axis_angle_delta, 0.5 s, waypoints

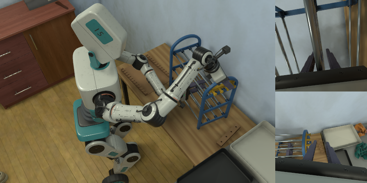R 617 -330 1218, 57 -1 -82, -3 -100 0, 36. L 654 -53 892, 99 16 0, 0 0 -100, 40. Base. Camera 97 -1033 2189, 9 62 -78, 97 -24 -8

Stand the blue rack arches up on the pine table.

right position: 0.0 0.0 0.0; rotation: -0.51 0.82 -0.26 0.1
left position: -11.9 0.8 -0.3; rotation: 0.01 -0.01 -1.00 8.8
base: 0.0 0.0 0.0
